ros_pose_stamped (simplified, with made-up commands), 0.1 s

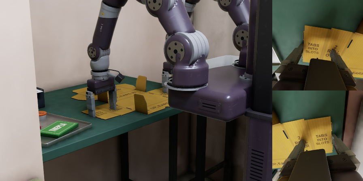R 440 -210 14, 0 3 -100, 2 -100 -3, 94. L 431 209 14, 0 -3 -100, 3 -100 3, 94. Base. Camera -617 1068 443, 69 -68 -26, -71 -71 -1
right_pose: {position: {x: 0.4402, y: -0.2100, z: 0.0140}, orientation: {x: -1.000, y: -0.008, z: 0.000, w: 0.017}}
right_gripper: {position: 0.0940}
left_pose: {position: {x: 0.4309, y: 0.2094, z: 0.0139}, orientation: {x: 1.000, y: 0.013, z: 0.000, w: 0.017}}
left_gripper: {position: 0.0940}
base: {forward: 0.0000, left: 0.0000, turn_left: 0.000}

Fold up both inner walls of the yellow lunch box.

right_pose: {position: {x: 0.4403, y: -0.2060, z: 0.0142}, orientation: {x: -1.000, y: -0.008, z: 0.000, w: -0.001}}
left_pose: {position: {x: 0.4311, y: 0.2054, z: 0.0151}, orientation: {x: 1.000, y: 0.013, z: 0.000, w: -0.002}}
base: {forward: 0.0000, left: -0.0001, turn_left: 0.000}
